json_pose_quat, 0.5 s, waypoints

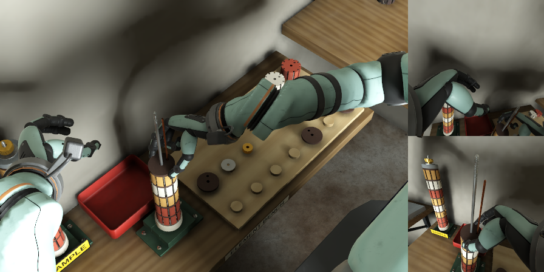R 454 60 211, 7 63 -77, 100 -8 2, 25, tips 13 13 104, 13 64 105, 5 38 53. L 469 181 381, 8 -81 -57, -100 -9 -1, 40, tips 13 -13 104, 18 -65 105, 4 -66 105. Base. Camera 32 378 949, 44 -43 -79, -71 -70 -2
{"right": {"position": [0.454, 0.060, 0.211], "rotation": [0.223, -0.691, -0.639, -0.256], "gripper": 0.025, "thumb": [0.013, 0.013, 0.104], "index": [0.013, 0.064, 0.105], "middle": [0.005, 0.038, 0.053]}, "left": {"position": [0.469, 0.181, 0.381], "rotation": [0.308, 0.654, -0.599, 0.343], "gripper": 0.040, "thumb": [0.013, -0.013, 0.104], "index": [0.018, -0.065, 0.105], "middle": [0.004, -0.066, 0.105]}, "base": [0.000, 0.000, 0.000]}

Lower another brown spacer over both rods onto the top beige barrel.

{"right": {"position": [0.453, 0.060, 0.209], "rotation": [0.223, -0.691, -0.638, -0.255], "gripper": 0.010, "thumb": [0.014, 0.017, 0.104], "index": [0.013, 0.060, 0.105], "middle": [0.005, 0.038, 0.052]}, "left": {"position": [0.469, 0.181, 0.380], "thumb": [0.012, -0.013, 0.104]}}
